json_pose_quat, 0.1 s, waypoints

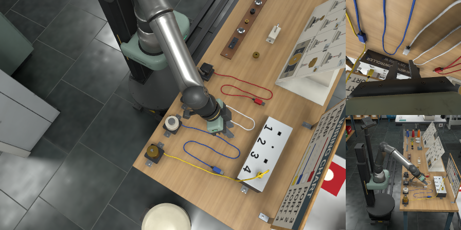R 571 -286 64, 58 7 -81, -43 87 -24, 30. Base. Camera 587 -573 942, -23 25 -94, 85 52 -7
{"arm": {"position": [0.571, -0.286, 0.064], "rotation": [0.306, -0.252, 0.917, -0.045], "gripper": 0.030}, "base": [0.000, 0.000, 0.000]}

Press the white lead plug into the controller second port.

{"arm": {"position": [0.571, -0.285, 0.060], "rotation": [0.298, -0.162, 0.941, -0.012]}, "base": [0.000, -0.001, 0.000]}
